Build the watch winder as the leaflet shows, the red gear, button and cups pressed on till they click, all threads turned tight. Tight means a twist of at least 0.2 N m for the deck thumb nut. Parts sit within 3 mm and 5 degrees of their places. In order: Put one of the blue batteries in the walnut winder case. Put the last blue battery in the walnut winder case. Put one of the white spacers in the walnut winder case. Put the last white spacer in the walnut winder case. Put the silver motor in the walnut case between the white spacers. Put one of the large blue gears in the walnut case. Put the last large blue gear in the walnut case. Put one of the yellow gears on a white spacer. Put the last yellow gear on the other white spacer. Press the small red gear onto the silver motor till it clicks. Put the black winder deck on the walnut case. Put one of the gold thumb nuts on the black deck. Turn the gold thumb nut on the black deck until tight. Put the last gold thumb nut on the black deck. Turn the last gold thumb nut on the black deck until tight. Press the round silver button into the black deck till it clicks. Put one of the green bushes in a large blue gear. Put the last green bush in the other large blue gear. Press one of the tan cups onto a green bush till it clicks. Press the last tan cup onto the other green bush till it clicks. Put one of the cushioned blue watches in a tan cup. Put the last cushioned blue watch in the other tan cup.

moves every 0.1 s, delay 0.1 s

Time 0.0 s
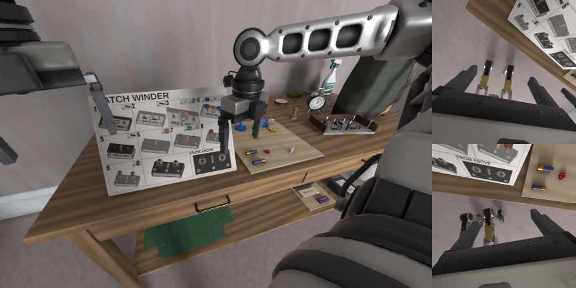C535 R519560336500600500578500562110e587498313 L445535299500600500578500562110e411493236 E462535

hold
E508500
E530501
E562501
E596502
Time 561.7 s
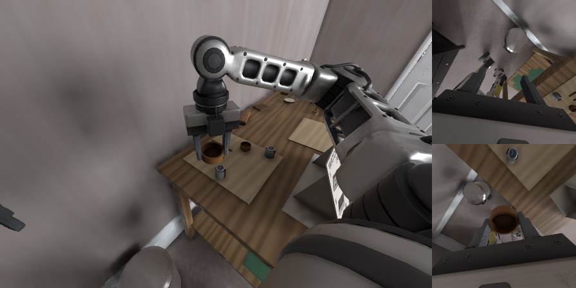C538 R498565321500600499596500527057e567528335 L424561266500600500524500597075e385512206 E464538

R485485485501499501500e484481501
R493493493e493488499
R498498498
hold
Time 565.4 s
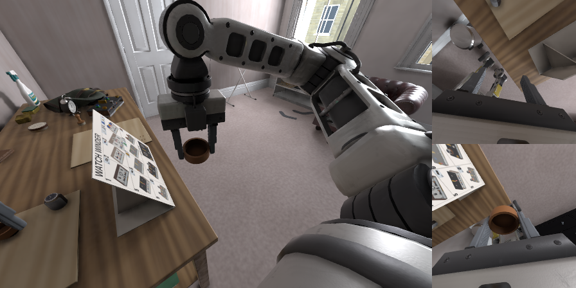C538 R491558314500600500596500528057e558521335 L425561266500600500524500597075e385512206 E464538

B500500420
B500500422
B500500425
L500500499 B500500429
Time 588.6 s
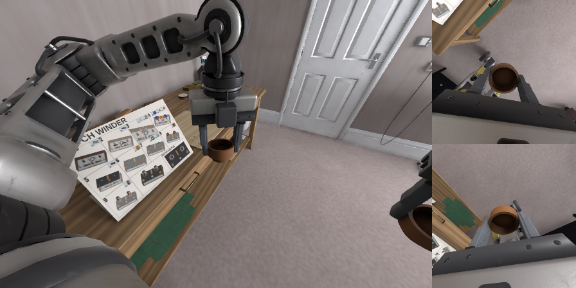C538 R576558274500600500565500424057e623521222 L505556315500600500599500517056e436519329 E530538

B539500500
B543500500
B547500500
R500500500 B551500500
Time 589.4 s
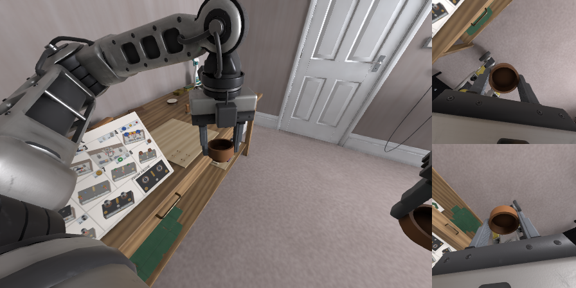C538 R576557274500600500565500424057e623521222 L505556315500600500598500517056e436519329 E530538

B567500500
B569500500
B571500501
B573500501
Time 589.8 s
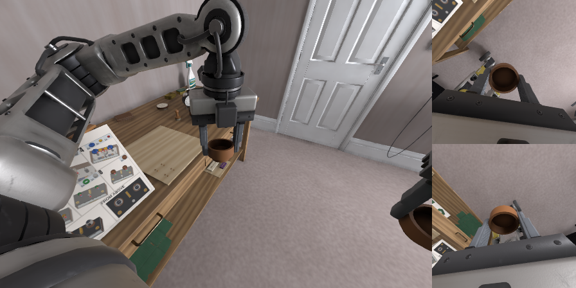C538 R576557274500600500565500424057e623521222 L505556315500600500598500517056e436519329 E530538

B574500501
B575500500
B575500500
B575500501
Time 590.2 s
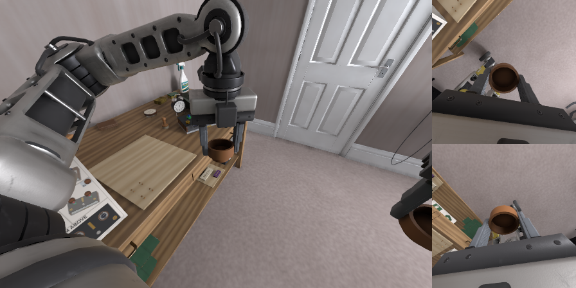C538 R576557274500600500565500424057e623521222 L505556315500600500598500517056e436519329 E530538

B575501501
B574500501
B573500500
B571500501
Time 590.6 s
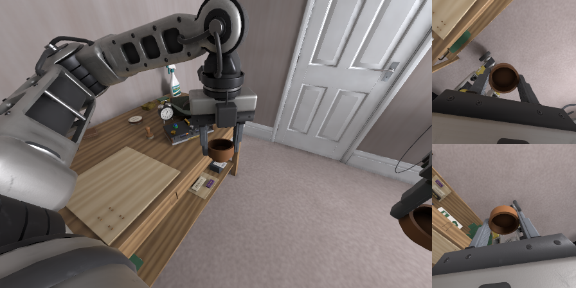C538 R576557274500600500565500424057e623521222 L505556315500600500598500517056e436519329 E530538

B570500501
B568500501
B565500500
B562500500
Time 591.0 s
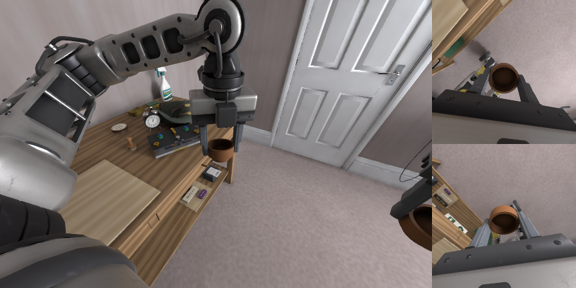C538 R576558274500600500565500424057e623521222 L505556315500600500598500517056e436519329 E530538

B559500500
B556500501
B552500501
B548500500
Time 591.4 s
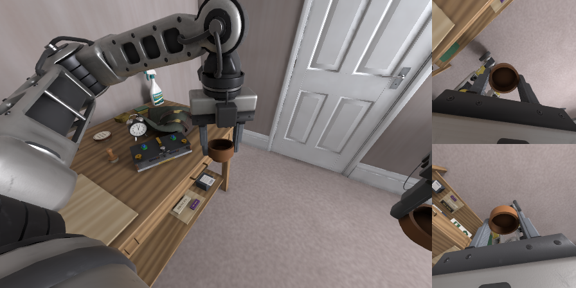C538 R576558274500600500565500424057e623521222 L505556315500600500598500517056e436519329 E530538

B543500500
B539500500
B534500500
B530500500
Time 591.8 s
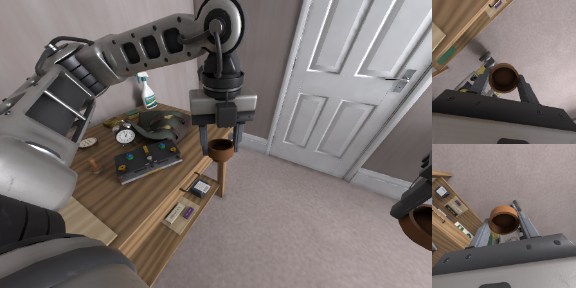C538 R576558274500600500565500424057e623521222 L505556315500600500598500517056e436519329 E530538

B525500501
B520500501
B514500500
B509500500
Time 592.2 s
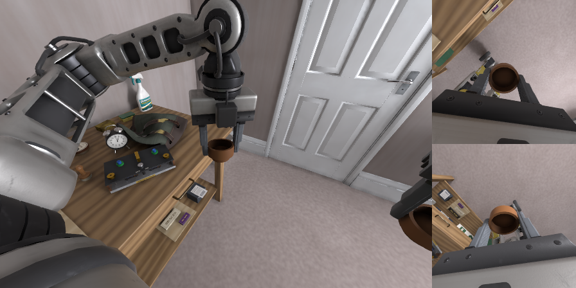C538 R576558274500600500565500424057e623521222 L505556315500600500598500517056e436519329 E530538

hold
B501500504
B501500511
B503500520
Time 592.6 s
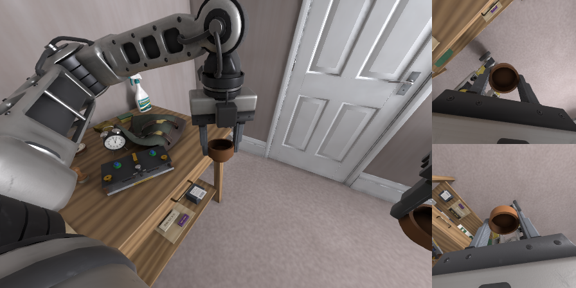C538 R576558274500600500565500424057e623521222 L505556315500600500598500517056e436519329 E530538

B505500529
B506500538
R499500501 L499500500 B507501546
B508501553
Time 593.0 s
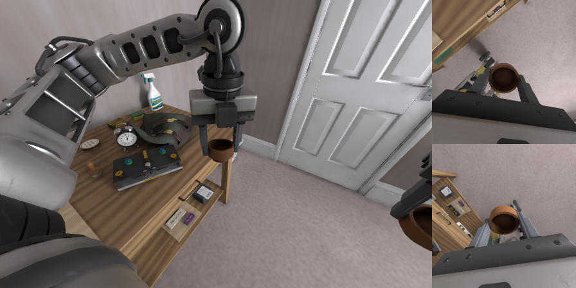C538 R576558274500600500565500424057e623521222 L505556315500600500598500517056e436519329 E530538

B509500559
B510500565
B511501570
L499500500 B512501575
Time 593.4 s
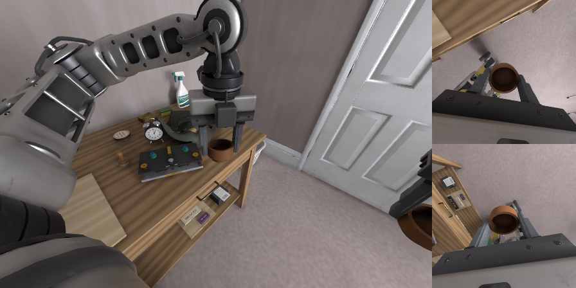C538 R576558274500600500565500424057e623521222 L504556315500600500598500517056e436519329 E530538

B512501578
B512501581
B512501582
B512501583
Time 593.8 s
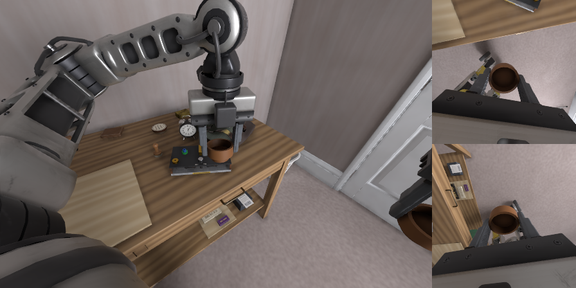C538 R576558274500600500565500424057e623521222 L504556315500600500598500517056e436519329 E530538

B512501582
B512501580
B512501578
B512500575
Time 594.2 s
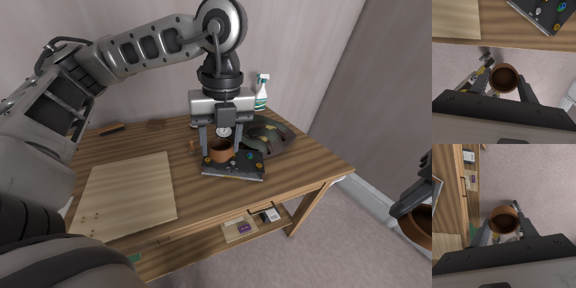C538 R576558274500600500565500424057e623521222 L504556315500600500598500517056e436519329 E530538

B511500571
B510501565
B509501559
B508500553
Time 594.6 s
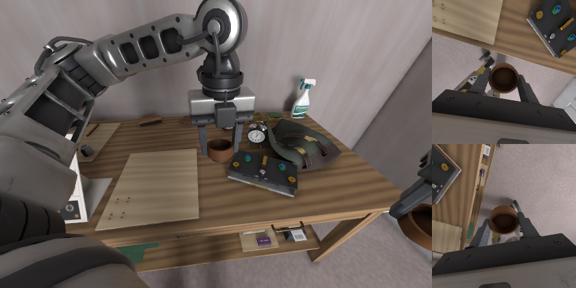C538 R576558274500600500565500424057e623521222 L504556315500600500598500517056e436519329 E530538

B506500546
B505500537
L500500500 B504500529
L501500500 B504500521
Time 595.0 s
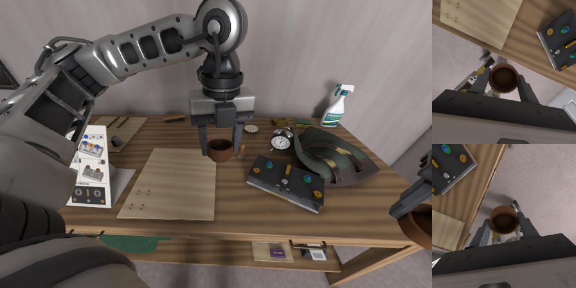C538 R576558274500600500565500424057e623521222 L504556315500600500598500517056e436519329 E530538

R501500499 B502500512
hold
hold
hold
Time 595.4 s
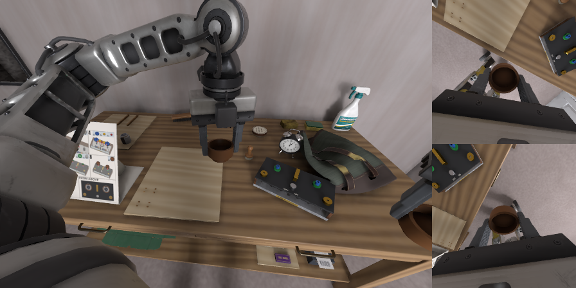C538 R576558274500600500565500424057e623521222 L505556315500600500598500517056e436519329 E530538

hold
hold
B507500495
B521500486
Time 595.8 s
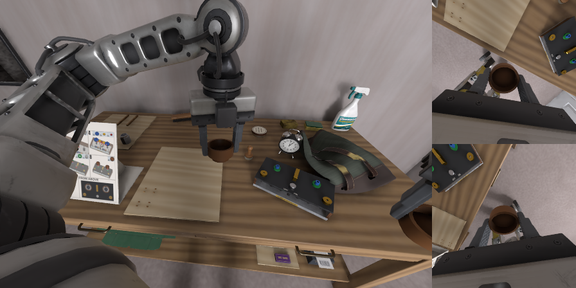C538 R576558274500600500565500424057e623521222 L505556315500600500598500517056e436519329 E530538

B534499478
B537499476
B529499481
B514500491
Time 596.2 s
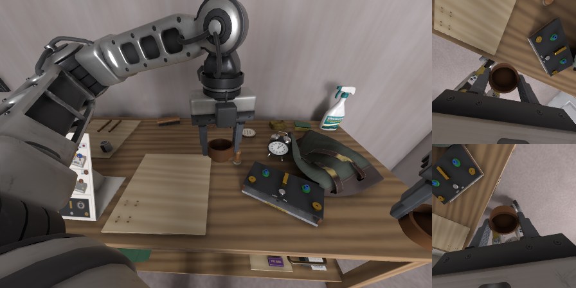C539 R576558273500600500565500424057e621521221 L504557315499600500598501517056e434519326 E530538

hold
hold
hold
hold
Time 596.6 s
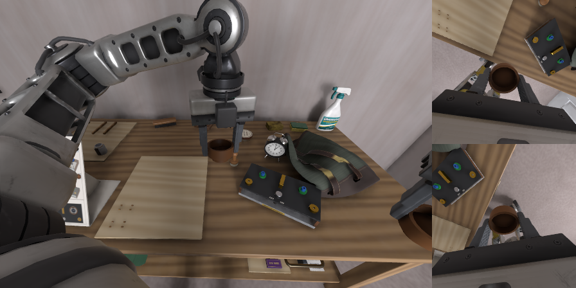C538 R576557274500600500565500424057e623521222 L505556315500600500599500517056e437519329 E530538

hold
hold
L504504504
L510510509500499500500
L518518516
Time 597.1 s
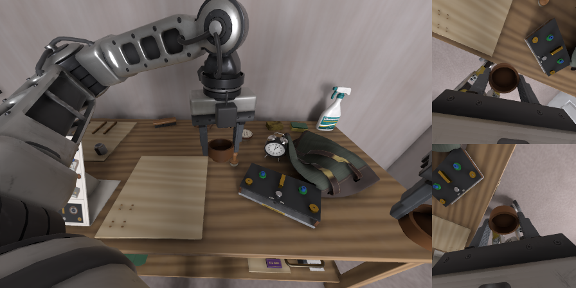C538 R576558274500600500565500424057e623521222 L505557315500600500599500517056e437520329 E530538

L525524522500498500500
L530528525
L531530527501498500500
L531530527501498499500
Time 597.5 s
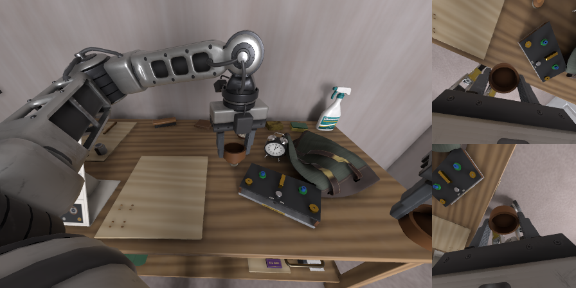C538 R576558274500600500565500424057e623521222 L515566324499600499598501520056e445524331 E530538

L531530528500498499500
L532530528500498499500
L532530528501498500500
L532530527501498500500
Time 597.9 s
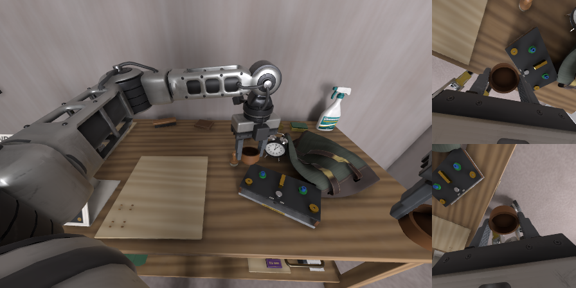C538 R576558274500600500565500424057e623521222 L528580336499600499597501523056e457530333 E530538

L531530527501498499500
L531531527501498499500
L529533526501498499500
L523537519
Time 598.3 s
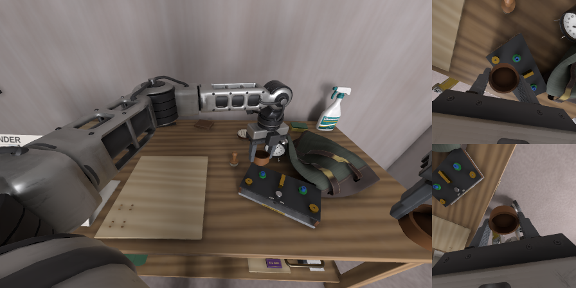C538 R576558274500600500565500424057e623521222 L542593347499600500597501526056e472536331 E530538

L514537512500499500500
L507528506
L503516502
L501508500
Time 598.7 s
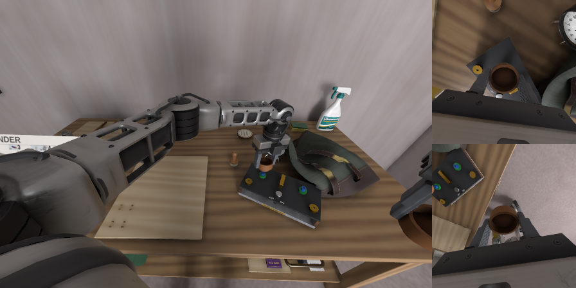C538 R576558274500600500565500424057e623521222 L548607353499600499596501527056e482543327 E530538

L500504500
L499503500
L499502500
L500501500
